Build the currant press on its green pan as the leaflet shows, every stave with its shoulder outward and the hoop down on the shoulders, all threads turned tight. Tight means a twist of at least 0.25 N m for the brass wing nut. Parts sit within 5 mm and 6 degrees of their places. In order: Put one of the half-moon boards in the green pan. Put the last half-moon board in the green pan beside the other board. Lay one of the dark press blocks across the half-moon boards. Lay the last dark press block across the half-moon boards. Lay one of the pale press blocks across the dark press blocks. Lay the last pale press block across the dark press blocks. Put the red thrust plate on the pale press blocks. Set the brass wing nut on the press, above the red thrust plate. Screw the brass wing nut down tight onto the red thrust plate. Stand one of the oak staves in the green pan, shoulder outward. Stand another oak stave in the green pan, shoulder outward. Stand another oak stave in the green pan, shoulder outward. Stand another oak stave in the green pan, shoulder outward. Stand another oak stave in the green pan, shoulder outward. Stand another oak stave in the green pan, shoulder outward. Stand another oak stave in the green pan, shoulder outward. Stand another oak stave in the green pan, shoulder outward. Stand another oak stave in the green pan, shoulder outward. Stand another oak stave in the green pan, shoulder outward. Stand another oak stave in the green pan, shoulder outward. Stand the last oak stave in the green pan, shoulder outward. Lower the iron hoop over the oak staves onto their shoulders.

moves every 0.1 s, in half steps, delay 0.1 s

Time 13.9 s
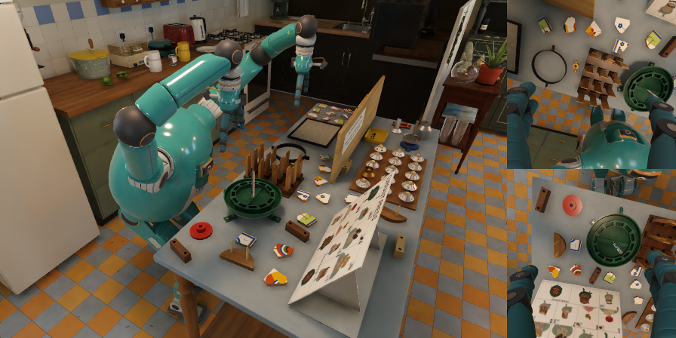C535 R484615453500600500526500596126t500425646i512574647m488574647e432585409 L543610524500600500474500404126t500575645i512426647m488426647e509587580

hold
R500494500 L498494499
R498480501e493480502 L498478501e498482499
R495462503499500498500e491460504 L496458501501500498500e494462500
R495448503e493452504 L496446501499500498500e490450499
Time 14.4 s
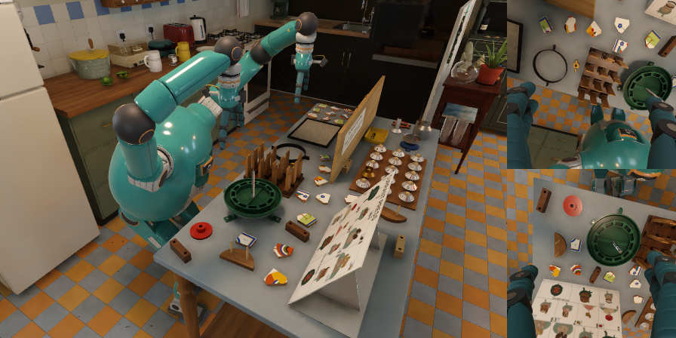C535 R484610454501600500526500596126t500425646i512574647m488574647e431581409 L543605524500600500474500404126t500575645i512426647m488426647e508583580

R496444501e498454506 L496442501e485448494
R498450499e499458504 L498448501e488452492
R501456498e500460500 L500456500501500498500e491456495
R502460499e503464497 L502464499e495460496
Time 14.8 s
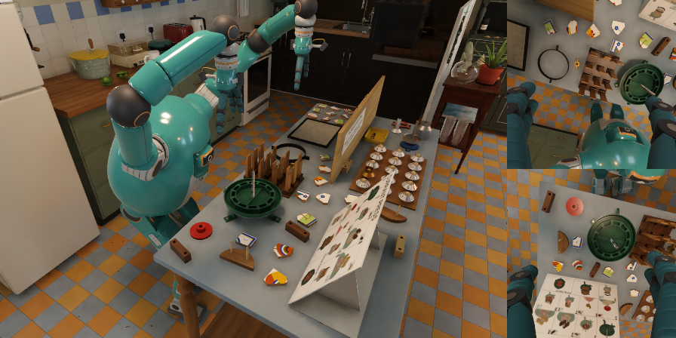C535 R483600454501600500526500596126t500425646i512574647m488574647e430573410 L542594525501600499474500403126t500575645i512426647m488426647e505574579

R504468499e508468494 L504470499499500502500e499466496
R507486498501500502500e512478489 L507488498e501474498
R509502498e513496491 L509506498501500502500
Re509504496
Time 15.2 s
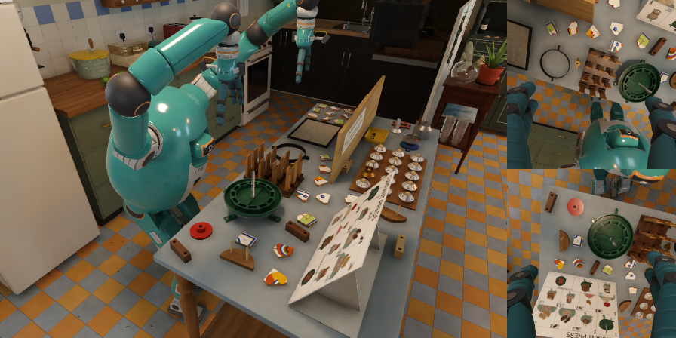C535 R484595454500600500526500596126t500425646i512574647m488574647e432566409 L543590524500600499474499404126t500575645i512426647m488426647e505566578

L502504501
hold
hold
hold
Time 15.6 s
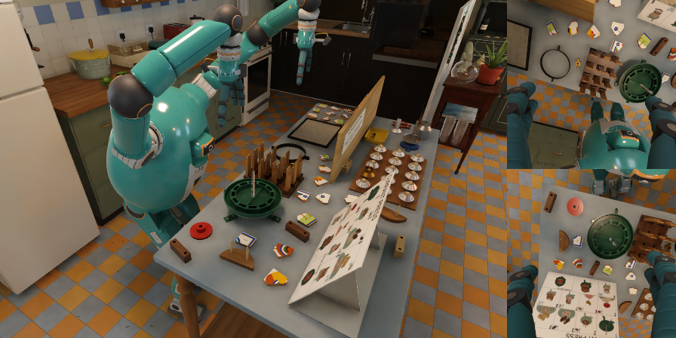C535 R484595453500600500526500596126t500425646i512574647m488574647e433567409 L543590524500600500474500404126t500575645i512426647m488426647e505567578

R501500498
R500500494
R499498487499500498500
R501498484497502497500e484496498
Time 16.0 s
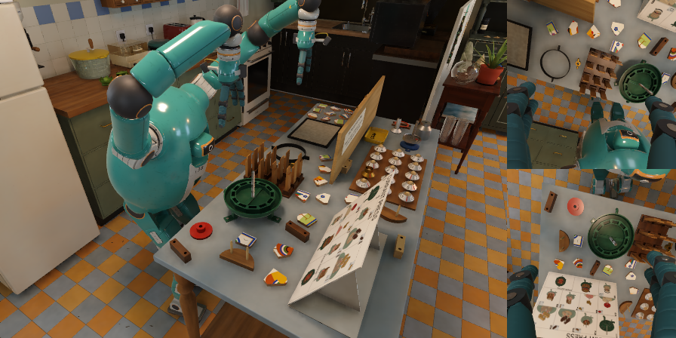C535 R484595453500600500526500596126t500425646i512574647m488574647e433567408 L544590524500600500474500404126t500575645i512426647m488426647e505567578

R500500477495502495500e480494498
R500500471495502495500e477496493
R499500466495502495500e476498491
R499500460493502494500e471498492
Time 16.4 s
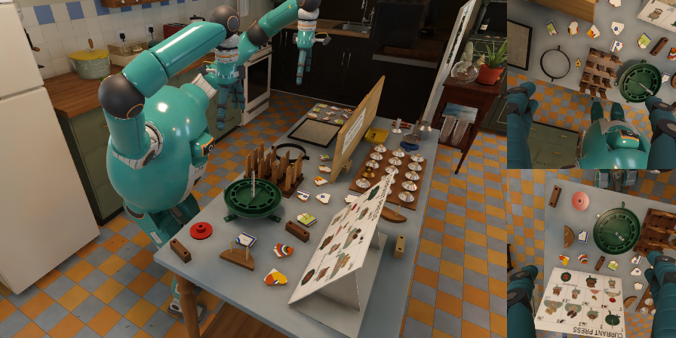C535 R484595447503600497528502596126t500425646i512574647m488574647e429567407 L543590524500600500474500404126t500575645i512426647m488426647e505567578

R499502454493502494500e470500489
R497502451496502493500e466502486
R496502447496502493500e463504485
R494506440493500494500e463506485
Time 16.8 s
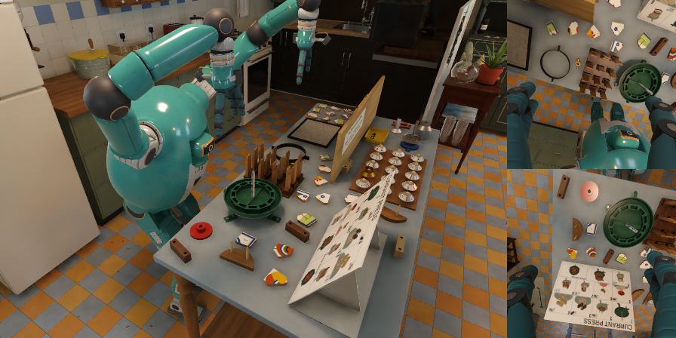C535 R484596437508599493529504595126t500425646i512574647m488574647e422567405 L543590524500600500474500404126t500575645i512426647m488426647e505567578

R493508438493500494500e461510483
R491512435495500495500e460512480
R490516433497500495500e460516478
R488518432497498495500e461520476
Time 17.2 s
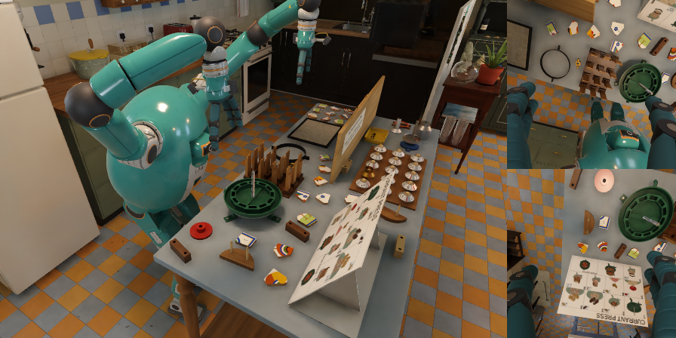C535 R483598423513599490530506595126t500425646i512574647m488574647e414569401 L543590524500600500474500404126t500575645i512426647m488426647e505567578

R488526432497496497500e463524475
R488530434499494498500e465528476
R489536437501492498500e468532474
R490544441502490501500e472534473
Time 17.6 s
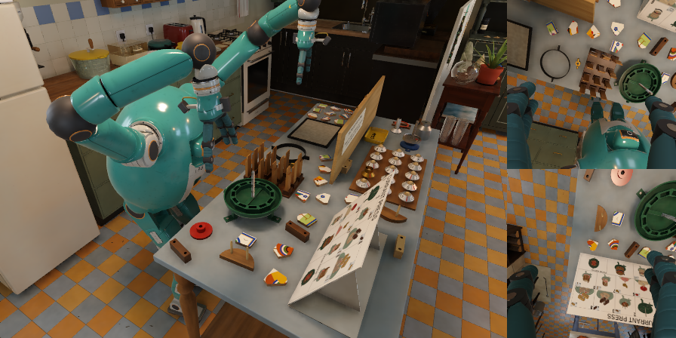C535 R480605406516598490525506597126t500425646i512574647m488574647e404576394 L543591524500600500474500404126t500575645i512426647m488426647e505567578

R492548448502486501500e478534475
R497554453502484501500e482538474
R499558460501482502500e489540472
R502560470501480502500e495540474
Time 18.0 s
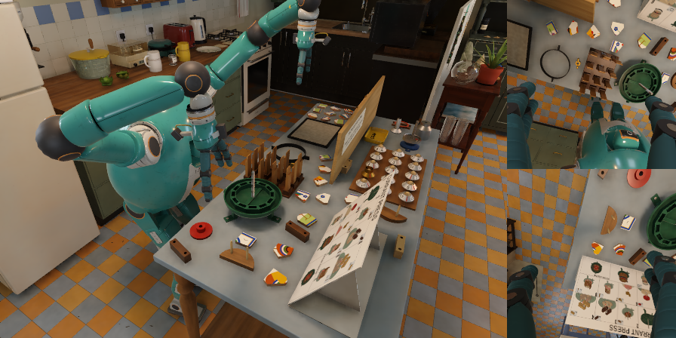C535 R479617396516599494513504599126t500425646i512574647m488574647e400585388 L543590524500600500474500404126t500575645i512426647m488426647e505567578

R505564476503478503500e499542475
R508568486503476505500e507540477
R512566493503472505500e512536479
R516566502503470505500e516536480
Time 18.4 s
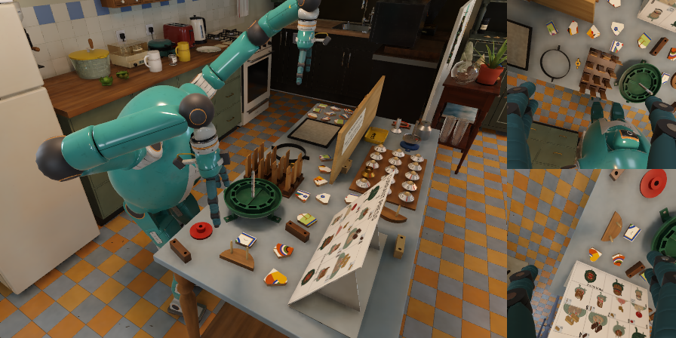C535 R480631393514599499494502600126t500425646i512574647m488574647e401593382 L543590524500600500474500404126t500575645i512426647m488426647e505567578

R518564509501468504500e520536481
R518562516501468504500
R519556520501468504500e525526486
R518554524501466504500
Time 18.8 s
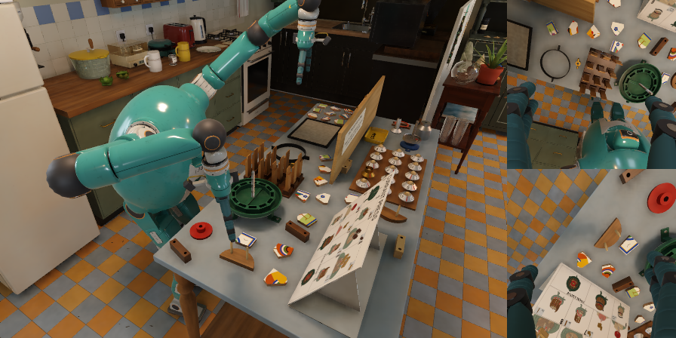C535 R484643396511599503474500596126t500425646i512574647m488574647e405599379 L543590524500600500474500404126t500575645i512426647m488426647e505567578

R518552530499464504500
R516550530499466504500e531514494
R515542529497468503500e530510496
R515536529497468503500e530510496
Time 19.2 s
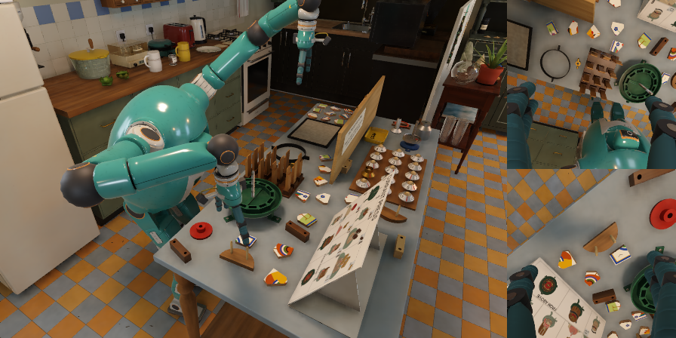C535 R488654402507600504449500586126t500425646i512574647m488574647e412604377 L544590524500600500474500404126t500575645i512426647m488426647e505567578

R510536530499470504500e530508498
R509530526497472503500e529504500
R507526525497474503500e527500501
R506522523497478503500e526496503
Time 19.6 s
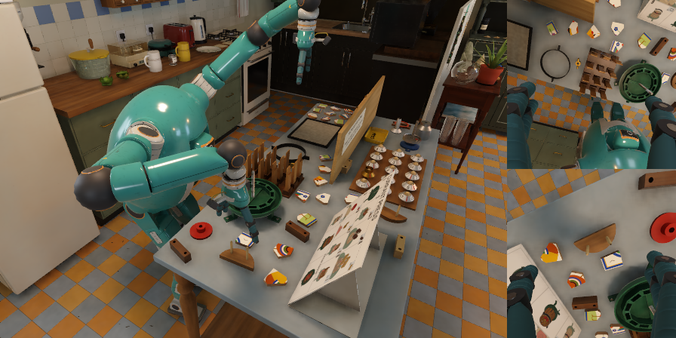C535 R490661408503600503431500573126t500425646i512574647m488574647e419606377 L543590524500600500474500404126t500575645i512426647m488426647e505567578

R505520520496480501500e520500502
R503516518498482501500e518496503
R502514513498484501500
R504510509498488501500
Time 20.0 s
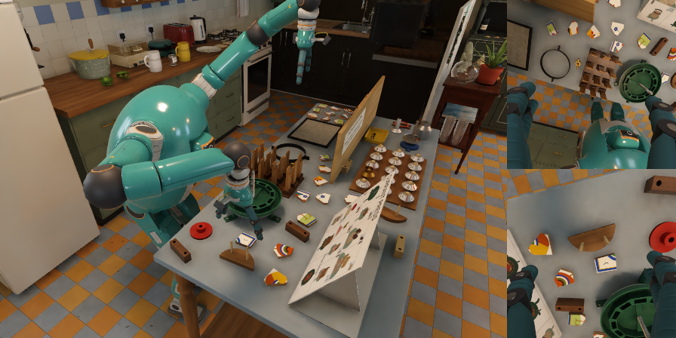C535 R491665412501600501421500562126t500425646i512574647m488574647e423605377 L543590524500600500474500404126t500575645i512426647m488426647e505567578

R502508509498490501500
R500506506499494502500
hold
hold
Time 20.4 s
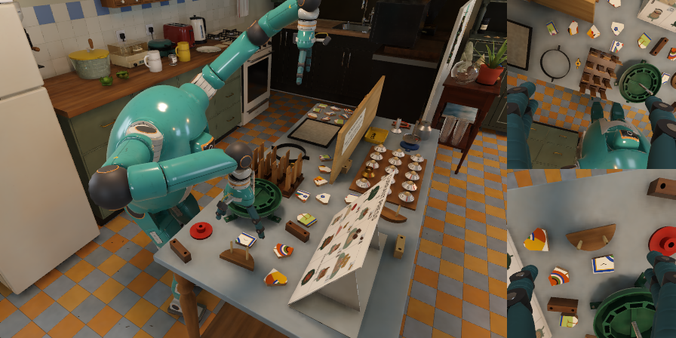C535 R491667414500600500417500556126t500425646i512574647m488574647e426606377 L543590524500600500474500404126t500575645i512426647m488426647e505567578

R500512500t500501500i500499500m500499500
R500526500t500510500i500490500m500490500
R500546500t500512500i500488500m500488500e501506498
R500558500t500511499i500489499m500489499e508508500
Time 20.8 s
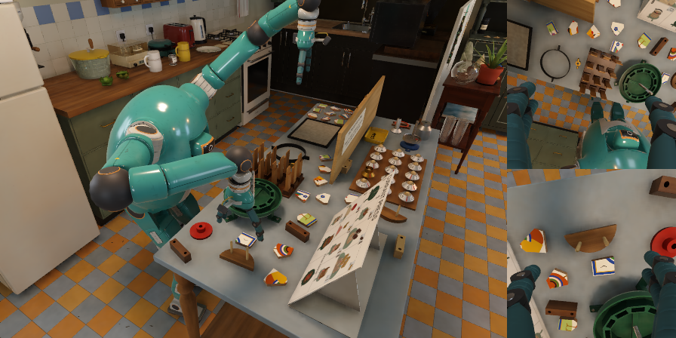C535 R491671414500600500418500557120t500431646i512567647m488567647e426606377 L543590524500600500474500404126t500575645i512426647m488426647e505567578

R500550500t500508499i500490499m500490499
R500534500t500506500i500489500m500489500
R500516500t500506500i500489500m500489500
Rt500506500i500495500m500495500
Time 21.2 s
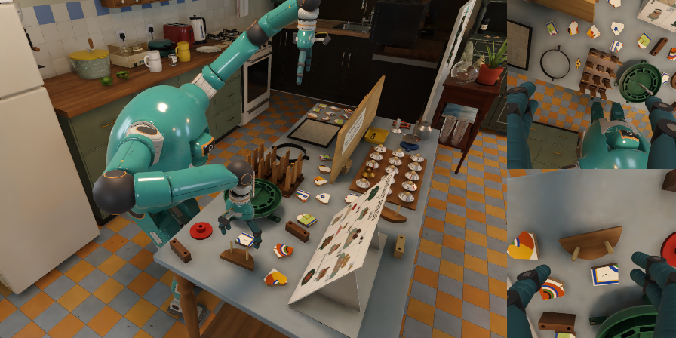C535 R491680414500600500418499557095t500442646i512554647m488554647e427608377 L543590524500600500474500404126t500575645i512426647m488426647e505567578

Rt500507500i500496500m500496500
Rt500500501
Rt500507501i500490500m500490500
Rt500503500i500499500m500499500
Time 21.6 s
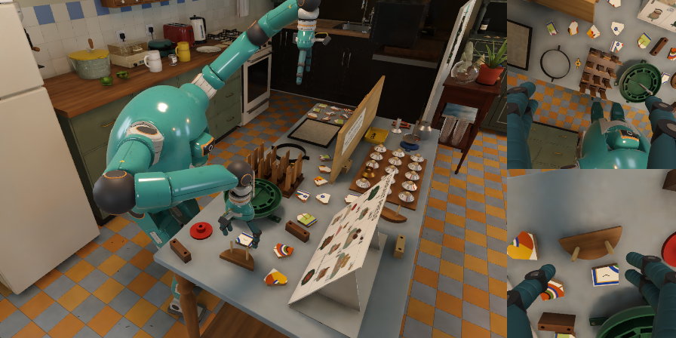C535 R491680414500600500418500557085t500447646i512549647m488549647e427608377 L543590524500600500474500404126t500575645i512426647m488426647e505567578

Rt500504499i500498500m500498500
R500508500500498500500i500504500m500504500
R498518499
R498532499i500502500m500502500
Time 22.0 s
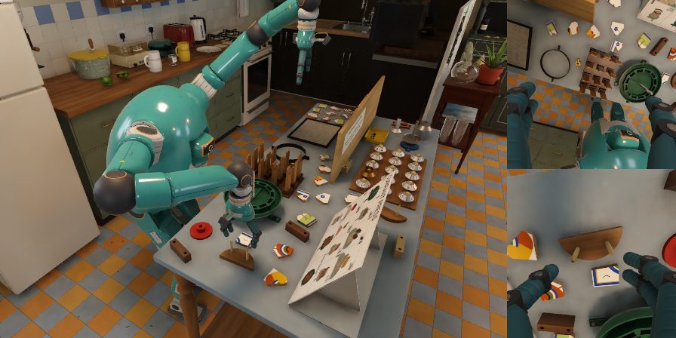C535 R491681414500600500417500556078t500451646i512547647m488547647e427609377 L543590524500600500474500404126t500575645i512426647m488426647e505567578

R498542501
R499542502
R500534500
R500520500
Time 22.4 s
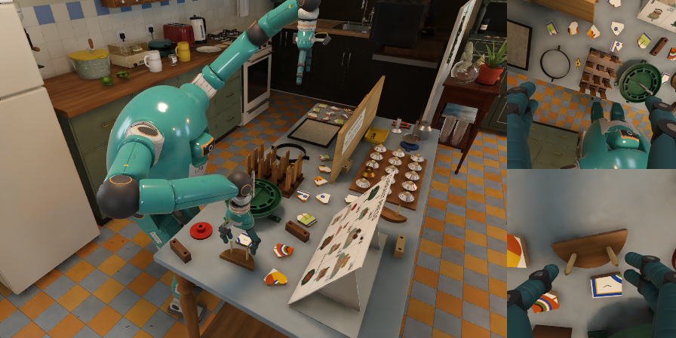C535 R491690414500600500417499556079t500451645i512548647m488548647e429611376 L543590524500600500474500404126t500575645i512426647m488426647e505567578

R500508500
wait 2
Rt500505500i500495500m500495500
Rt500502500i500499500m500499500
Rt500508500i500494500m500494500
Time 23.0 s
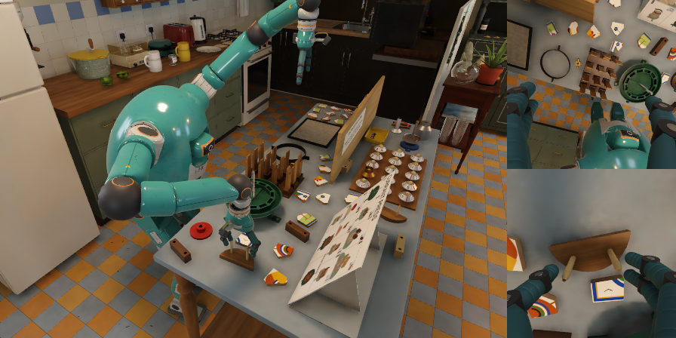C535 R491692414500600500417500556078t500452645i512547647m488547647e429612376 L543590524500600500474500404126t500575645i512426647m488426647e505567578

Rt500502500i500496500m500496500
Rt500503500i500495500m500495500
Rt500504500i500495500m500495500
Ri500495500m500495500
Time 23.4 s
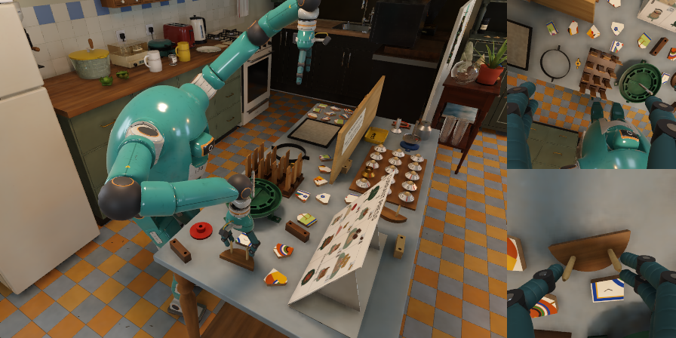C535 R491692414500600500417500556068t500457645i512542647m488542647e429612376 L543590524500600500474500404126t500575645i512426647m488426647e505567578

Rt500503500i500498500m500498500
Rt500513498i500490499m500490499
Rt500516497i500488498m500488498
Rt500513498m500491499
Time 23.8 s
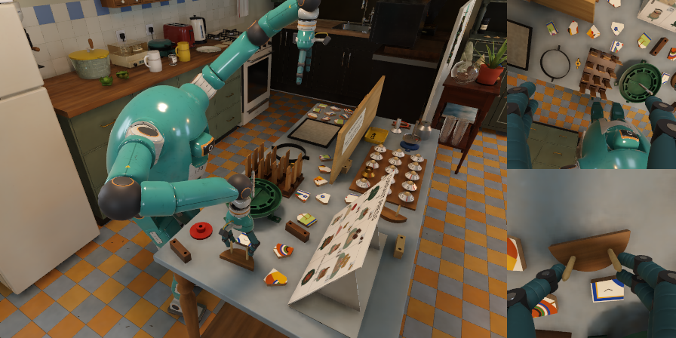C535 R491691414500600500417500556059t500462645i512539647m488537647e429612376 L543590524500600500474500404126t500575645i512426647m488426647e505567578

Rt500509499i500488499
R500498500t500505499i500489499m500501500
R500488500t500503500i500491500m500503501
R500472500t500502500i500492500m500504501
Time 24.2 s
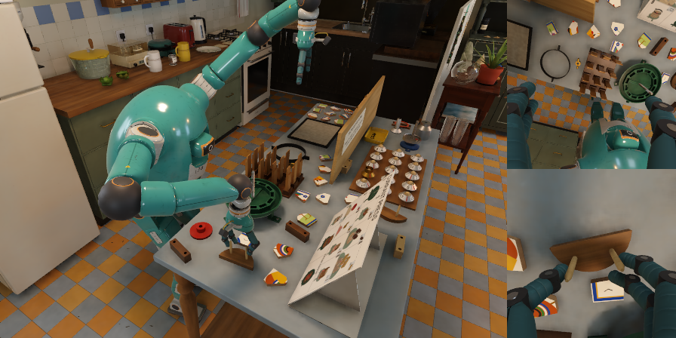C535 R491691414500600500417499556053t500464645i512540647m488528645e429612376 L543590524500600500474500404126t500575645i512426647m488426647e505567578

R498450501500498500500t500502500i500493500m500504501
R493428509500494500500t500502500i500494499m500503500
R485412525500482500500t500502500i500495499m500503500
R473408544500470500500t500501500
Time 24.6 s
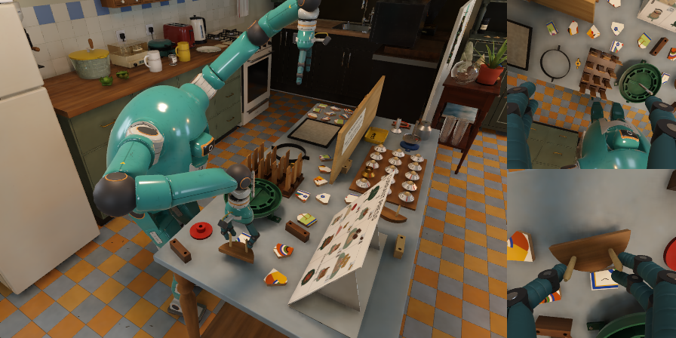C535 R490681415500600500416500554056t500462645i512539647m488532646e427609377 L543590524500600500474500404126t500575645i512426647m488426647e505567578

R461420564500458500500
R453436578500448500500i500496500
R448452587499442502500m500501500e521478508
R448460593499438502500
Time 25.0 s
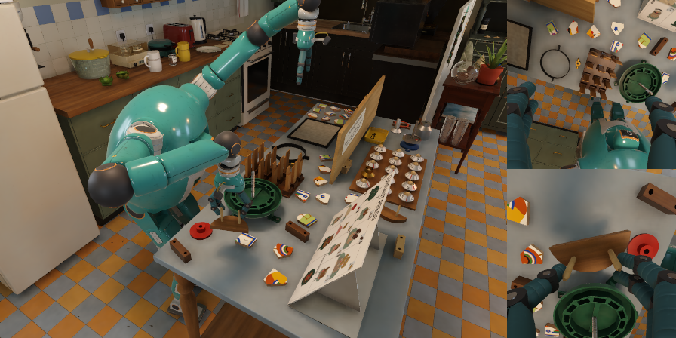C535 R482664427501600500404501527058t500461646i512538647m488534646e426604378 L543590524500600500474500404126t500575645i512426647m488426647e505567578

R456468602500432500500
R472478606502428501500e600500529
R496496609501428502500e631512544
R519514607501430502500
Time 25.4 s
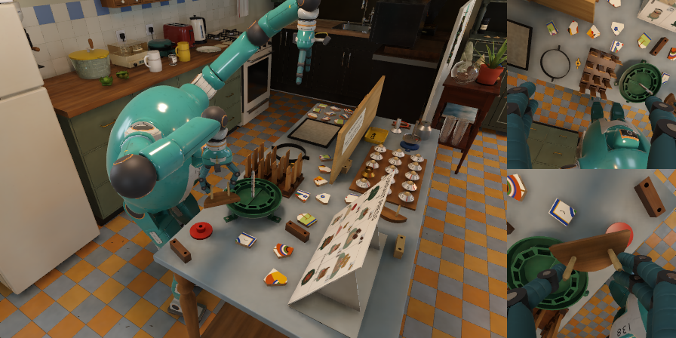C535 R473656452501600500405501470058t500461646i512538647m488535646e448602385 L543590524500600500474500404126t500575645i512426647m488426647e505567578

R543530598500436500500
R557540585500444500500
R558542566502458501500
R551536548502470501500
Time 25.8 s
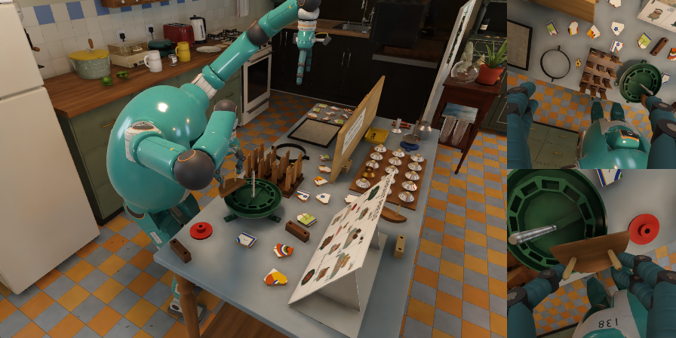C535 R481662470500600499425500434058t500461646i512538647m488535646e469607397 L544590524500600500474500404126t500575645i512426647m488426647e505567578

R538526527501482498500
R523516515501490498500
R510506507
R503502503501498498500
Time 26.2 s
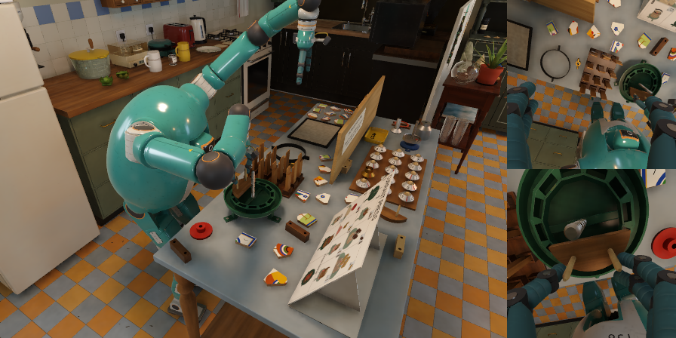C535 R489668478500600500437500423058t500461646i512538647m488535646e477613404 L543590524500600500474500404126t500575645i512426647m488426647e505567578

hold
hold
R505502495
R513506491
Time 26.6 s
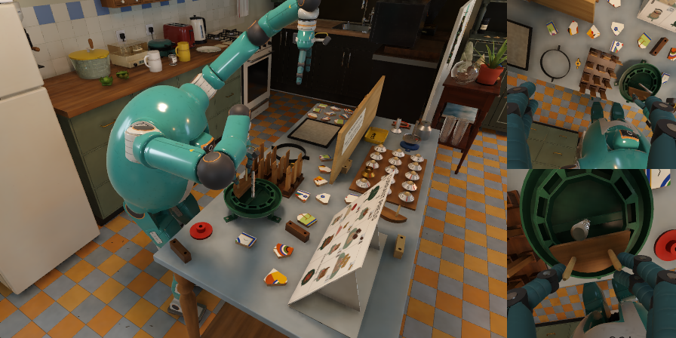C535 R489668478500600500438500422058t500461646i512538647m488535646e478613404 L543590524500600500474500404126t500575645i512426647m488426647e505567578

R513512489
R510514493
R505516497
R502518501 L500500500
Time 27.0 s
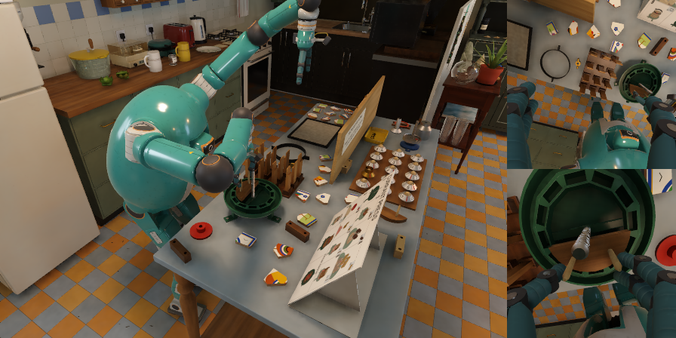C535 R492671476500600500437500422058t500461646i512538647m488535646e477615403 L543590524500600500474500404126t500575645i512426647m488426647e505567578

R499518502
R498518501
R500516500
R501514498
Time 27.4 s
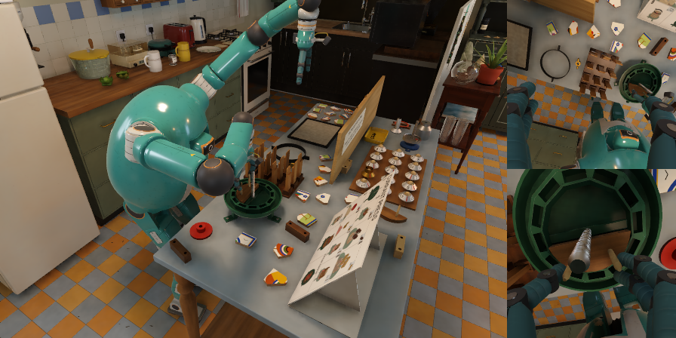C535 R492675476500600500437500422058t500461646i512538647m488535646e477617403 L543590524500600500474500404126t500575645i512426647m488426647e505567578

R500508500
hold
hold
Ri500497500
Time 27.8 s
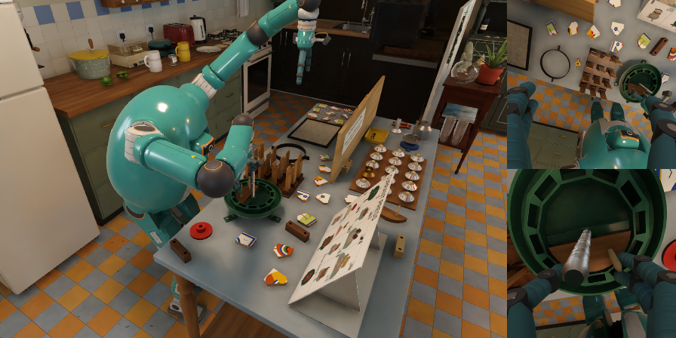C535 R492676476501600500437500422060t500461646i512539647m488535646e477618403 L543590524500600500474500404126t500575645i512426647m488426647e505567578

Rt500501500i500499500
Rt500499500i500501500m500501500
Rt500497500i500502500m500503500
Rt500496500i500503500m500504500
R500498500t500495500i500505500m500505500
R500490500t500492500i500508500m500511500
R500478500
R500458500e496470501
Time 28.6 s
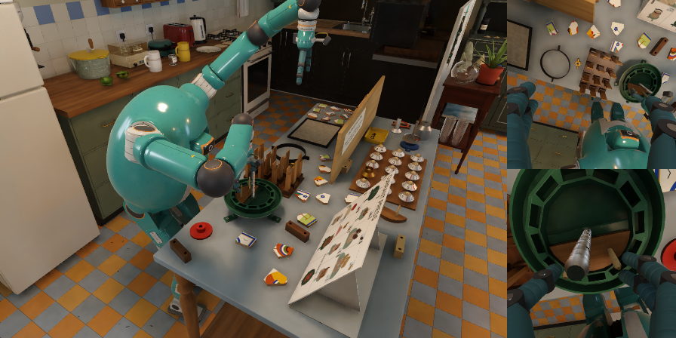C535 R492675476501600500437500422074t500454646i512546647m488543646e477618403 L543590524500600500474500404126t500575645i512426647m488426647e505567578

R502442499499500502500e494458500
R502430501
R500426500501500502500
R500426500
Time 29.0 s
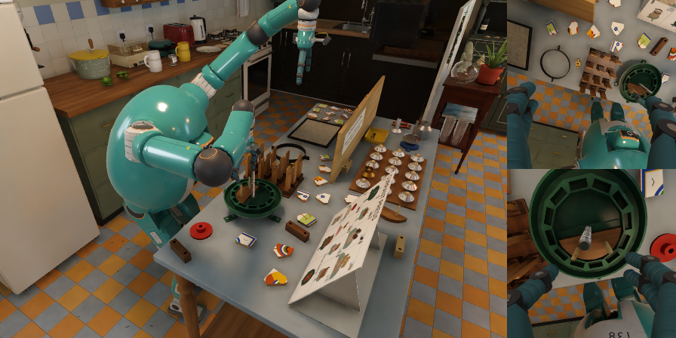C535 R492662476500600500437500422080t500451646i512548647m488547646e476610403 L543590524500600500474500404126t500575645i512426647m488426647e505567578

R501434498
R500452500
R500470500
R500486500
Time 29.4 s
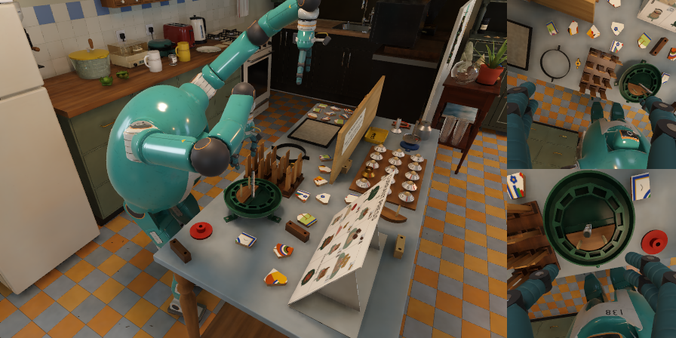C535 R492649476499600501437500422080t500451646i512548647m488547646e475603404 L543590524500600500474500404126t500575645i512426647m488426647e505567578

hold
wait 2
B499499501
B496497505
B493494511
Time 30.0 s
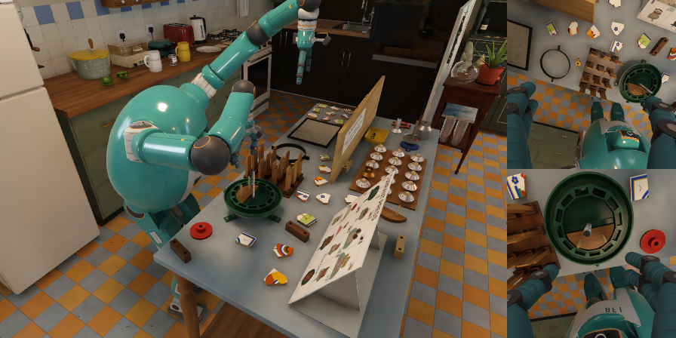C535 R492648476499600501437500422080t500451646i512548647m488547646e475602404 L543590524500600500474500404126t500575645i512426647m488426647e505567578

B488490517
B484486522
B481483528
B477480533
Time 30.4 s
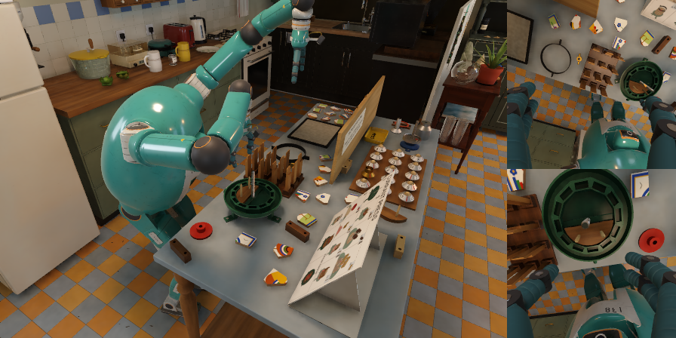C535 R488648477499600500442500419080t500451646i512548647m488547646e474602405 L536590528500600500479500402126t500575645i512426647m488426647e492567580

B474477538
B471474542
B468471547
B465469551
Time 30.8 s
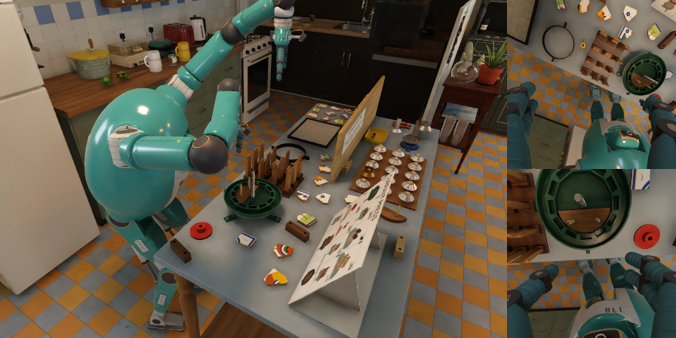C535 R478648479499600500452500412080t500451646i512548647m488547646e473602405 L520590535500600500491500400126t500575645i512426647m488426647e468567582

B463466555
B461464557
B460463560
B458461562
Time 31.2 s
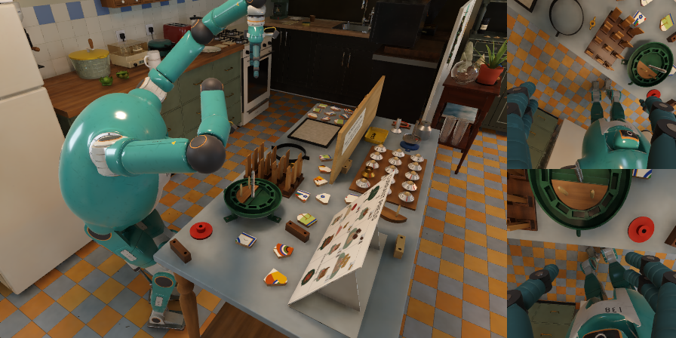C535 R464648479499600500468500405080t500451646i512548647m488547646e471602406 L495590542500600500508500400126t500575645i512426647m488426647e436567579

B457460564
B456459566
B456458567
B455458567
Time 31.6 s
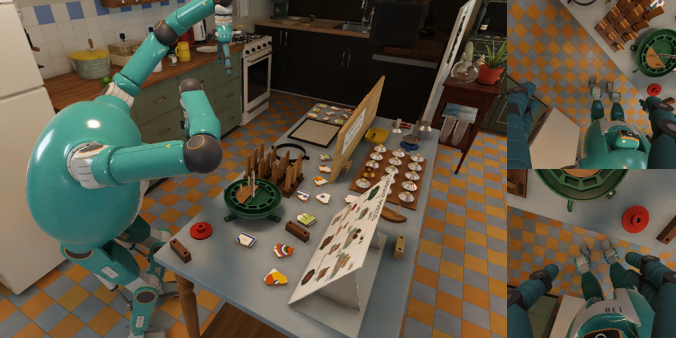C535 R449648477499600500484500401080t500451646i512548647m488547646e470602406 L470590544500600500525500403126t500575645i512426647m488426647e410567572

B455459566
B456459565
B457459565
B458461563
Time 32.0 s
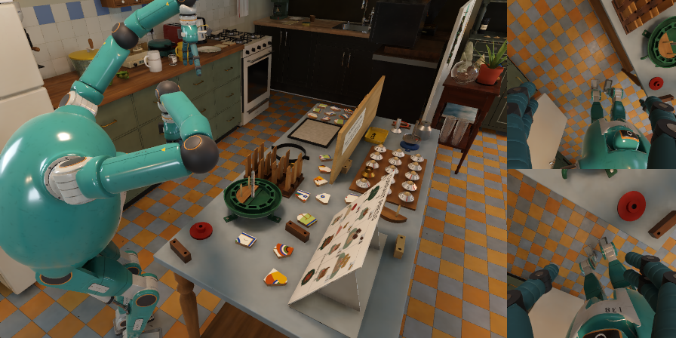C535 R432648471499600500507500400080t500451646i512548647m488547646e468602406 L436590541500600500546500411126t500575645i512426647m488426647e368567551

B459462560
B461464558
B463466555
B465468552
